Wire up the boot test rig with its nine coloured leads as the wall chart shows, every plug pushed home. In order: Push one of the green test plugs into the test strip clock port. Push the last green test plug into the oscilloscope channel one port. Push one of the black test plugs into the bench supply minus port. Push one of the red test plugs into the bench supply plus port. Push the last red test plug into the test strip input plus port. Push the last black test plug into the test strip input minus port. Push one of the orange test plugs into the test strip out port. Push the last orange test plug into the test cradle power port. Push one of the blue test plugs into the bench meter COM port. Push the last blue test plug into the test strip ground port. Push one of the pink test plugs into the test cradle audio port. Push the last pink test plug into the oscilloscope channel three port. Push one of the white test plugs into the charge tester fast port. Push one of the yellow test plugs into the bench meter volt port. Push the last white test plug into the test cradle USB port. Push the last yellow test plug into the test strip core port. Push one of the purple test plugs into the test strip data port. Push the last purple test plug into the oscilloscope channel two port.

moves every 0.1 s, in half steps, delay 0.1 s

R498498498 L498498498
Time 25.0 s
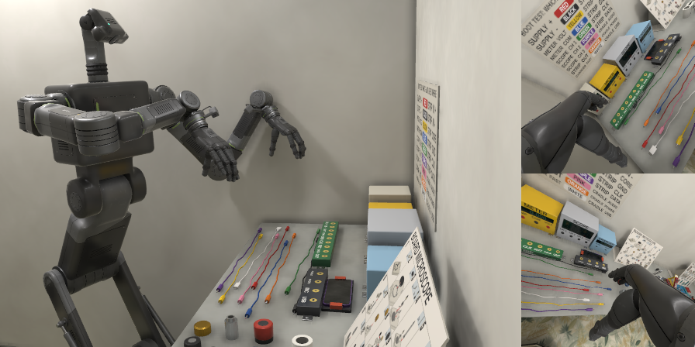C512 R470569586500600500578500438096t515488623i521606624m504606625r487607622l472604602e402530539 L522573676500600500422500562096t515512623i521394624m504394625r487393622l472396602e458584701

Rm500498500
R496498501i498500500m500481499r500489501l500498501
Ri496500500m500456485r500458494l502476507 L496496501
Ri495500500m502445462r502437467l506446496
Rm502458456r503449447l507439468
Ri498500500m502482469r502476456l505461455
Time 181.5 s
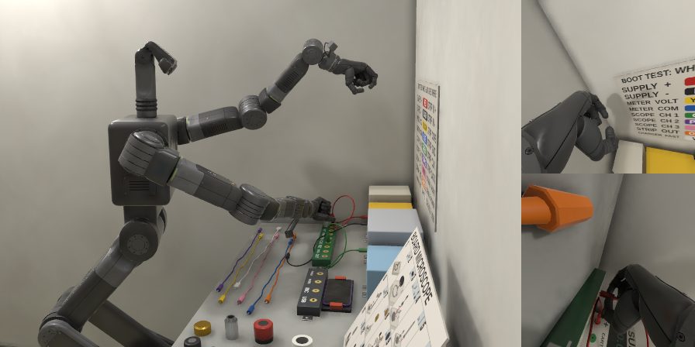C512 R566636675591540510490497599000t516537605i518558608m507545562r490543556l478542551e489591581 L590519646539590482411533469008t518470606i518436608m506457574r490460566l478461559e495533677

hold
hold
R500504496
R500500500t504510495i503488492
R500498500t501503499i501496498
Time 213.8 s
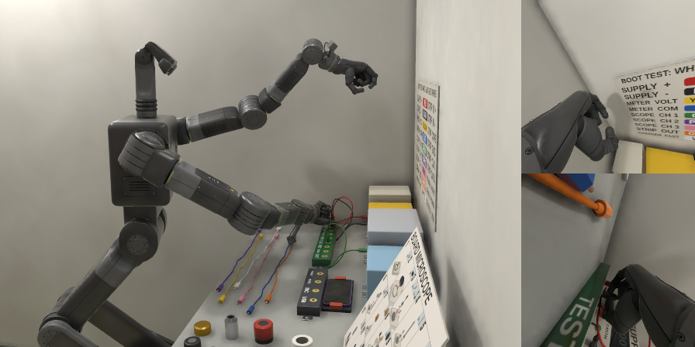C512 R564637666589541519481496598000t515537604i519557606m506545562r490543556l478542551e489594569 L590519646539590482411533469008t518470606i518436608m506457574r490460566l478461559e495533677

hold
R500514494
hold
R500512496
R500506498
R502500502
R502490502
R500482502
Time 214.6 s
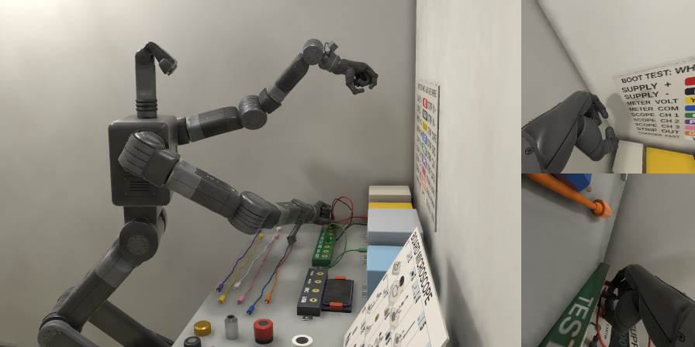C512 R564637666589542519481496598000t515537604i519557606m506545562r490543556l478542551e490593569 L590520646539590482411532469008t518470606i518436608m506457574r490460566l478461559e495533677

R500474502
R500470502
R498472504
hold
R498498500t502511495i502490495
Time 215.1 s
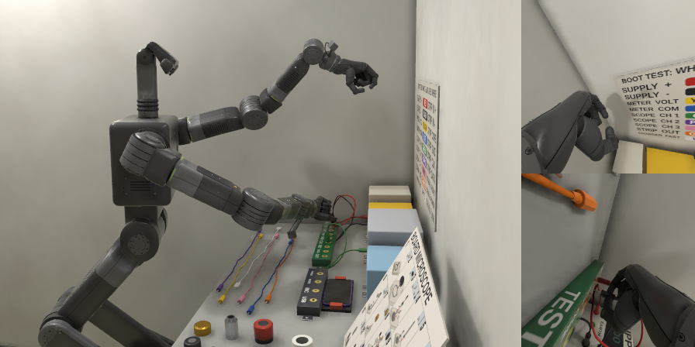C512 R565632667589541519481496598000t517537605i519557606m506545562r490543556l478542551e492590568 L590519646539590482411533469008t518470606i518436608m506457574r490460566l478461559e495533677

Rt501506497i501494497r500501499l500501499
hold
Rt502506497i501494497
hold
hold
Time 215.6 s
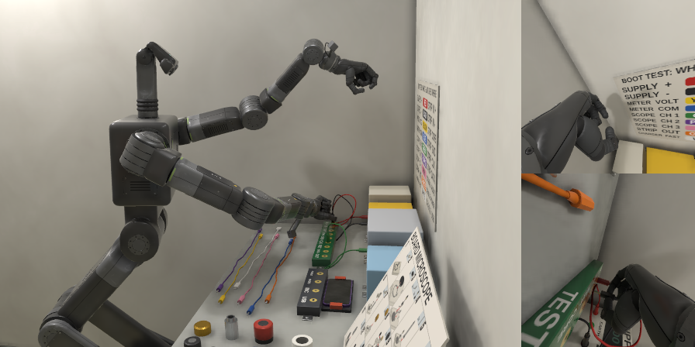C512 R565632667589542519481496598000t517536605i519557607m506545562r490544555l478543550e492590568 L590520646539590482411532469008t518470606i518436608m506457574r490460566l478461559e495533677

hold
hold
R494496496
R490496493
R492502494
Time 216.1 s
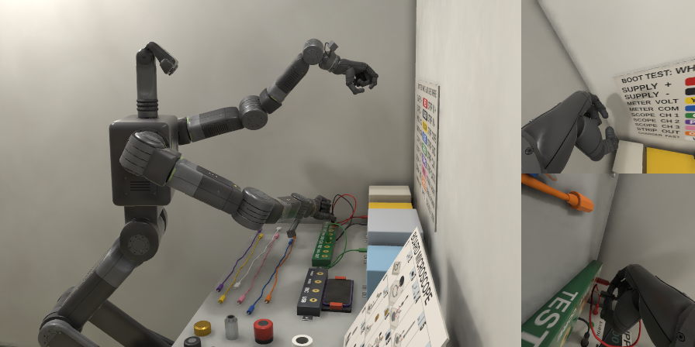C512 R564632666589542519481496598000t517536605i519557607m506545562r490544555l478543550e492590567 L590519646539590482411532469008t518470606i518436608m506457574r490460566l478461559e495533677

R496506498
hold
R500500500
R508498494
R519496489
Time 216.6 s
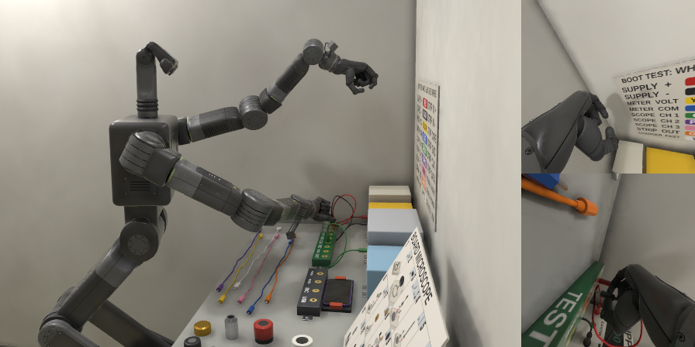C512 R564633666589542519481496598000t517536605i519557607m506545562r490544555l478543550e491591567 L590519646539590482411532469008t518470606i518436608m506457574r490460566l478461559e495533677

R525496487
R523496487
R512486493t500506498
R500476498
R488482505
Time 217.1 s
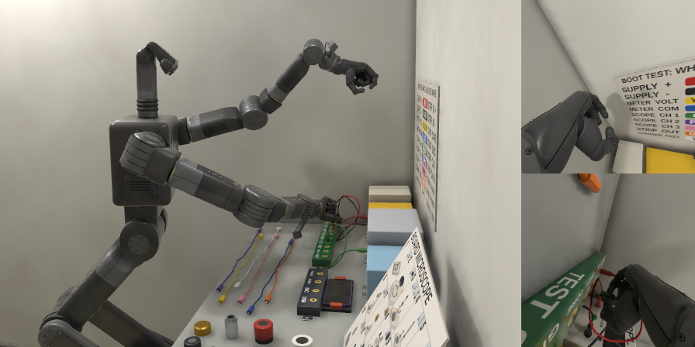C512 R569631663589542519481496598000t517536605i519557607m506545562r490544555l478543550e493588567 L590520646539590482411532469008t518470606i518436608m506457574r490460566l478461559e495533677

R477492509
R473500510
R477504509
R486502507
R494498504
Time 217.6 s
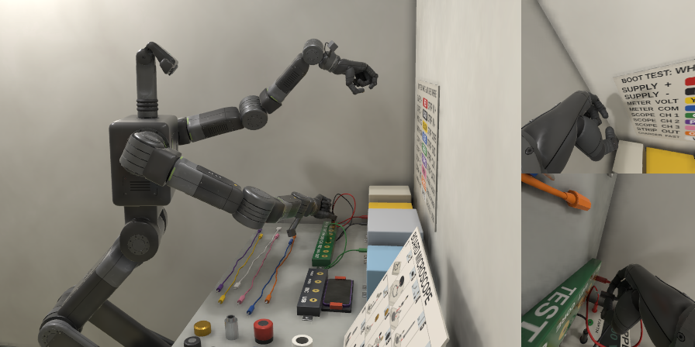C512 R564631665589542519481496598000t516536606i519557607m506545562r490544555l478543550e492589566 L590520646539590482411532469008t518470606i518436608m506457574r490460566l478461559e495533677

hold
R498498498
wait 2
R498502502
R498508502502500498500
R498508502
R498508500
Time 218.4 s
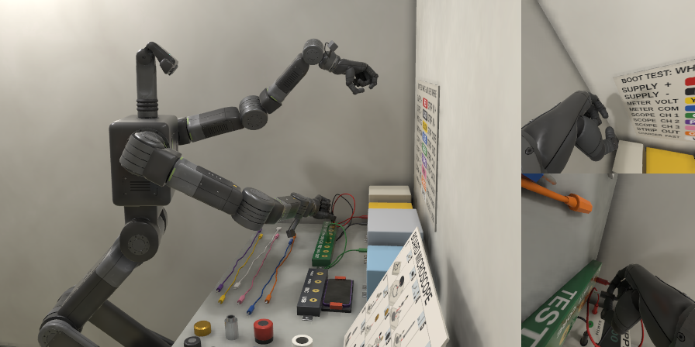C512 R564631666589541519481496598000t516536606i519557607m506545562r490544555l478543550e491591566 L590519646539590482411532469008t518470606i518436608m506457574r490460566l478461559e495533677

R500504500
R498506500
R498504500
R498504498
R498502498
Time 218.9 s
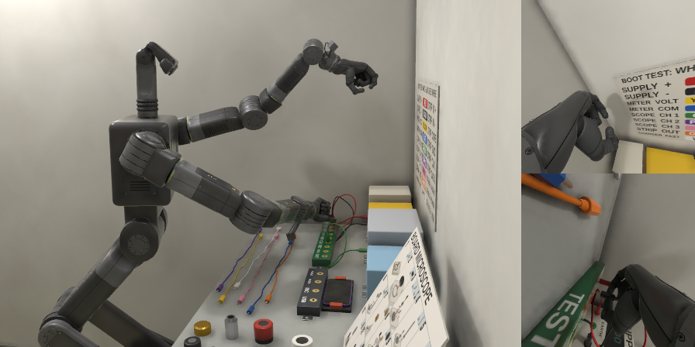C512 R564634666589541519481495598000t516536606i519557607m506545562r490544555l478543550e490593567 L590519646539590482411532469008t518470606i518436608m506457574r490460566l478461559e495533677

Rt501507496i501493496
Rt502509495i502491495l500499501
Rt502511495i502490494
Rt502513494i502488493
R498504498t503514493i503486492l501500500
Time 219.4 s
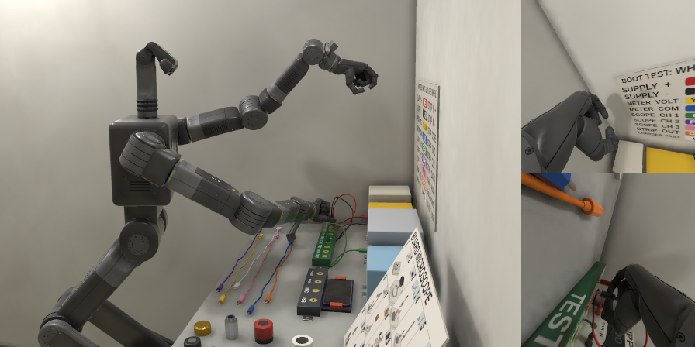C512 R564634666589541519481495598000t516536605i519557607m506545562r490544555l478542551e490593567 L590520646539590482411532469008t518470606i518436608m506457574r490460566l478461559e495533677

R498508496t503514492i502485490
R500514492t504515492i499484491
R500514494i502485491
R498516496
R498516496
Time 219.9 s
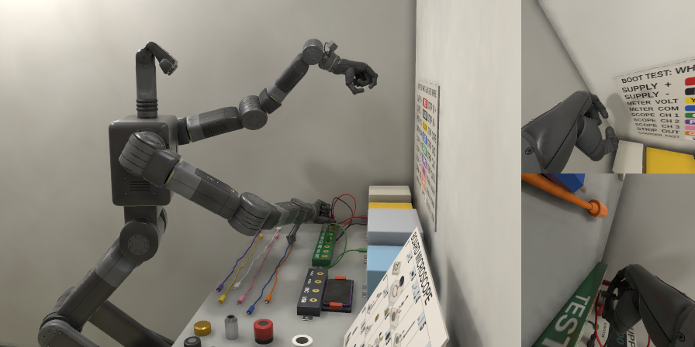C512 R564635666589541519481495598000t515537605i519557607m506545562r490544555l478542551e489594568 L590519646539590482411533469008t518470606i518436608m506457574r490460566l478461559e495533677

R500518494
R500520494
R500522492
R500522492
R500522492
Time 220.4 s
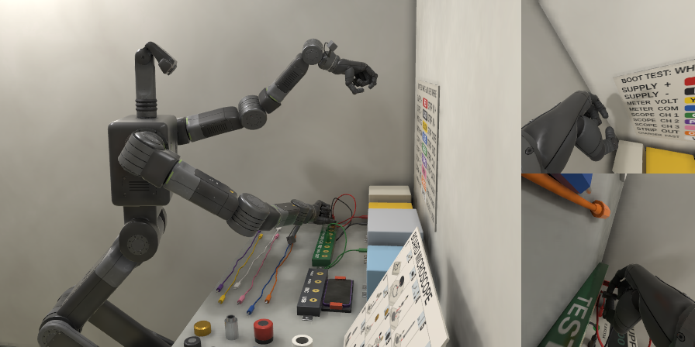C512 R564636666589540520481495598000t514538605i519557607m506545562r490544555l478542551e489595569 L590519646539590482411533469008t518470606i518436608m506457574r490460566l478461559e495533677

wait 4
R503518490
hold
hold
hold
R506518492
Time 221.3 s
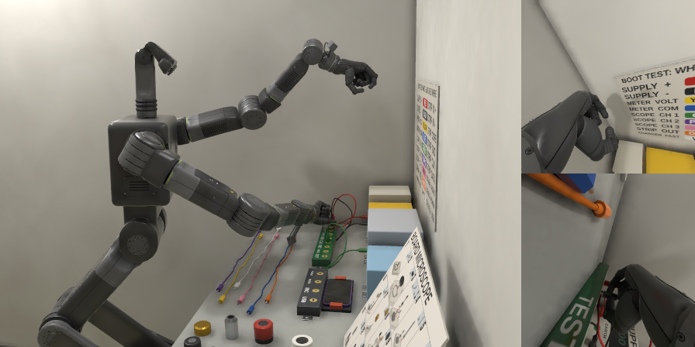C512 R564636666589541520481494598000t513538604i519557607m506545562r490544555l478542551e489595569 L590519646539590482411533469008t518470606i518436608m506457574r490460566l478461559e495533677

R508518494
R507516490
R505516488
R503518486
R501518486
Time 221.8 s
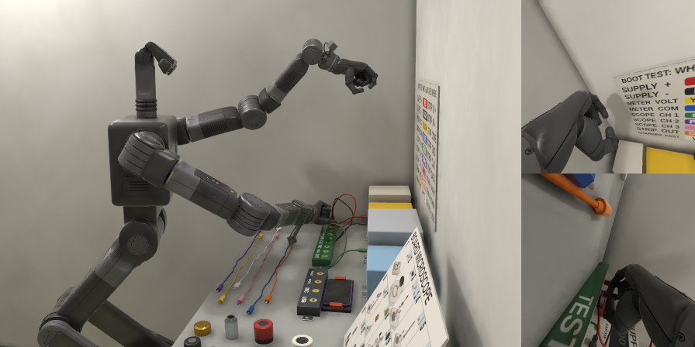C512 R564636666589541520480494598000t514538604i519557606m506545562r490544555l478542551e489595569 L590519646539590482411533469008t518470606i518436608m506457574r490460566l478461559e495533677

R499518486
R497514490
R496510494
R498510498
R500510500
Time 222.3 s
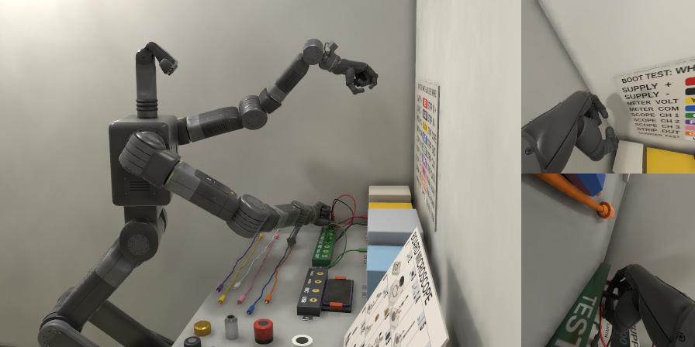C512 R564637666589541519481495598000t515538605i519558607m506545562r490544555l478542551e488596568 L590519646539590482411533469008t518470606i518436608m506457574r490460566l478461559e495533677

R502510500
R502510496
R502510494
R502510492
hold
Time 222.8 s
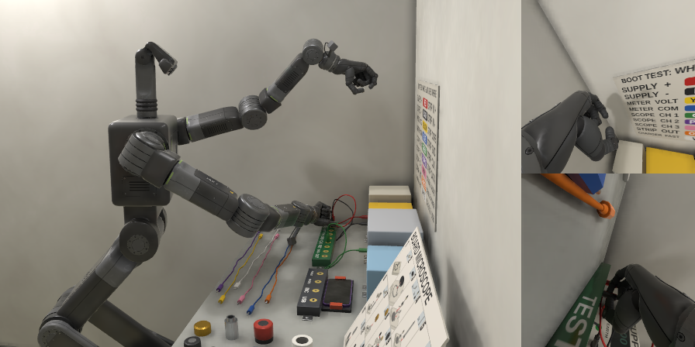C512 R564637666589541520481495598000t515538604i519558607m506545562r490544555l478542551e488595569 L590519646539590482411533469008t518470606i518436608m506457574r490460566l478461559e495533677

hold
hold
R500504496
R500500500t503511495i502488494
R500500500t501504498i501495498
Rt499500500i499500500
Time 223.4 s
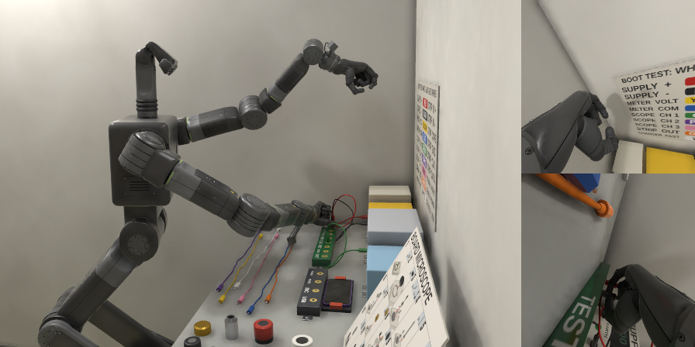C512 R564637666589541519481495598000t516538605i522558608m506545562r490544555l478542551e489595568 L590520646539590482411532469008t518470606i518436608m506457574r490460566l478461559e495533677

Rt499499500i497501499
Rt500499500i499502500
Rt500498501i499502500
Rt500496500i499503499
Rt500496500i499503499
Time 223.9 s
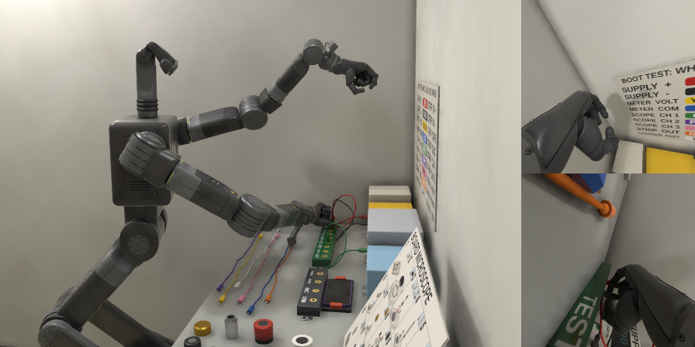C512 R564638666589541519481495598003t514535605i519561607m506545562r490544555l478542551e488595569 L590519646539590482411532469008t518470606i518436608m506457574r490460566l478461559e495533677

Rt500498500m500500501
Rt501499501i499501501m500499505r500499502l500499501
Rt502499501i499501501m500499506r500498506l501498505
Rt502498501m500500506r500497508l500498504
Rt502498500m500500506l501499506
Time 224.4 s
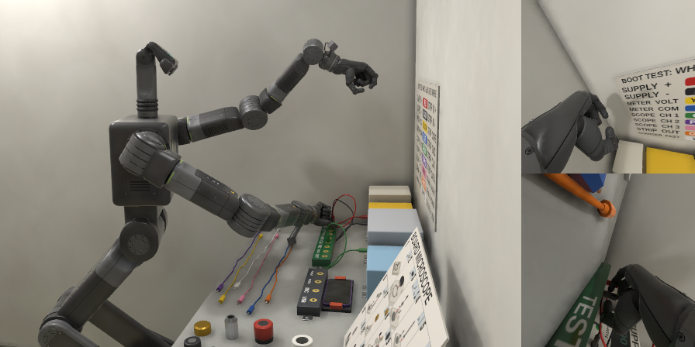C512 R564637666589541519481495598008t516531606i518564607m506544567r490542559l478540554e488595568 L590519646539590482411533469008t518470606i518436608m506457574r490460566l478461559e495533677

Rm500500505r500501503
Rm500499504r500500502l501500504
Rm500500503r500500502l500500502
Rm500500503
R490494497
R466488494m500501503
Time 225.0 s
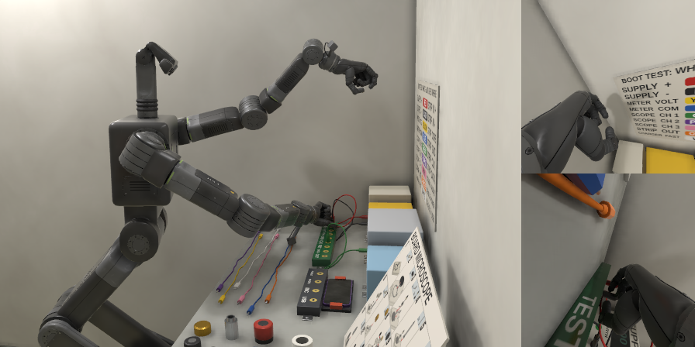C512 R564637666589541519481495598009t517530606i518564608m506543573r490541565l478539559e488595568 L590519646539590482411533469008t518470606i518436608m506457574r490460566l478461559e495533677

R448472491500502502500m500500501e502494460
R443450489504504504500e509482456
R448442491508508508500m500500499e506486464
R458458492513516515500e495504480
R468474494519520521500e486520493
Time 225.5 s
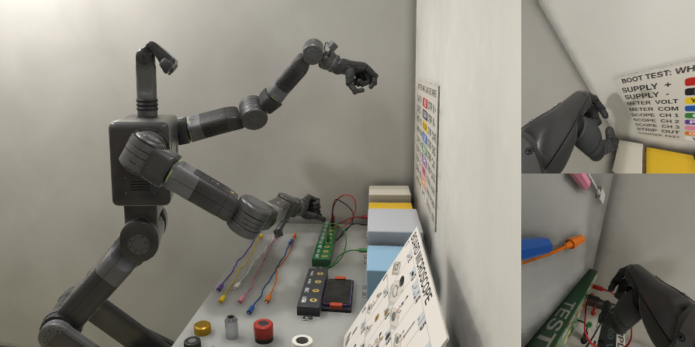C512 R553628663588543517485492598009t517530606i518564608m506543575r490541565l478539559e489593559 L590519646539590482411533469008t518470606i518436608m506457574r490460566l478461559e495533677

R476482495521522523500r500499501
R476486497521522523500t500501500i500499500
R476486497521524523500t501503499i501497499m500500498r500500499l501500499
R476490495521524521500t501500500i500499500m499500500r500500499l501500500
R478492495521522521500t500500501m500500501r500501500
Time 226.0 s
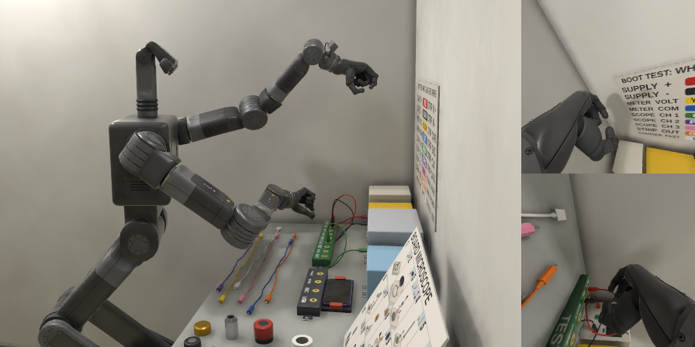C512 R545624661580559510508473596008t517531606i518563607m506544574r490540566l479539559e484600558 L590520646539590482411532469008t518470606i518436608m506457574r490460566l478461559e495533677

R480492495521522521500r500500501
R480492497521522523500
R480494495519522523500
R480494495519524523500
R480494495521524521500
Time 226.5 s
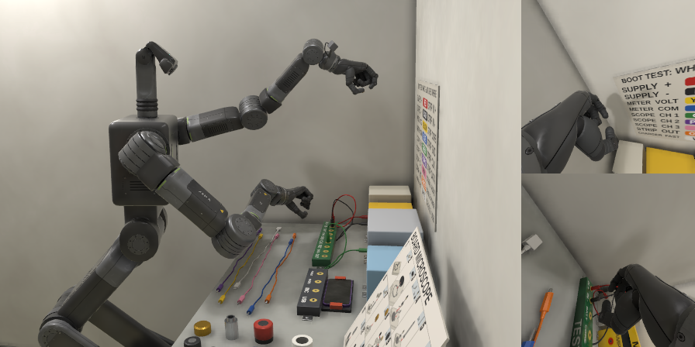C512 R540623660567573507535460585008t517531607i518563608m507544574r490540566l479539559e478608561 L590519646539590482411532469008t518470606i518436608m506457574r490460566l478461559e495533677

R480496495521522521500
R480496493519522523500
R480494493519522521500e481516515
R480496493521522521500
R482496493521522523500
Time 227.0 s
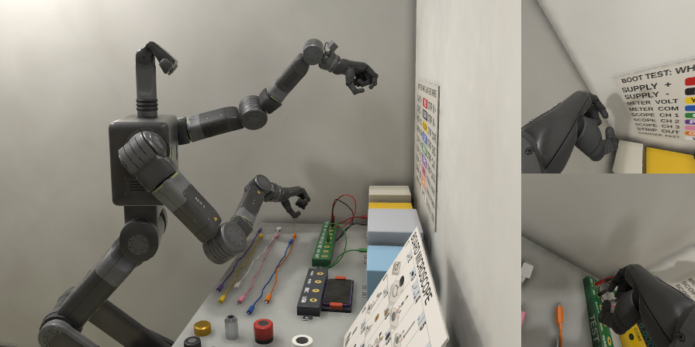C512 R534623658552585509560456567008t517531607i518563608m507544575r490540566l479539559e471614565 L590520646539590482411532469008t518470606i518436608m506457574r490460566l478461559e495533677

R482496495521524523500
R480498495519524523500
R480498493519522523500
R483498491521522521500
R482498493521522521500
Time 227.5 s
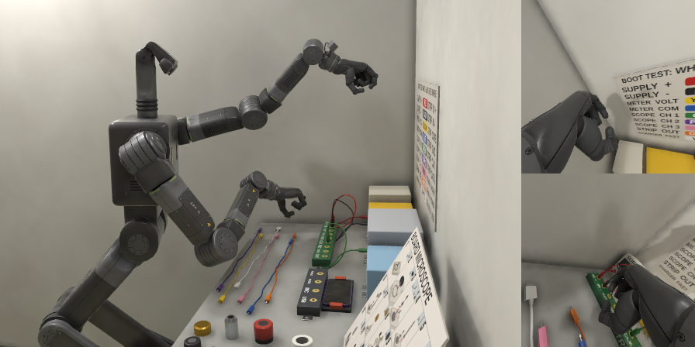C512 R529623657536592517581461544008t517531607i518563608m507544575r490540566l479539559e464618570 L590519646539590482411532469008t518470606i518436608m506457574r490460566l478461559e495533677

R482500493519522523500
R483502491519522523500e485506511
R483504491521522523500e498502498
R483504491521522523500e494504500
R483508491521524523500e494502498
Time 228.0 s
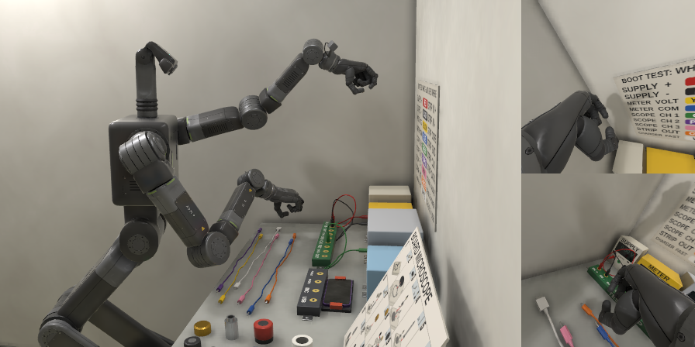C512 R524624655520594529595474519008t517531607i518563608m507544575r490540566l479539559e459621573 L590519646539590482411532469008t518470606i518436608m506457574r490460566l478461559e495533677

R485510491519522521500e494502494
R487514489519522521500e492504494
R487522491519520521500e493506490
R490530491517518519500e491506485
R496538492513514515500e487506489
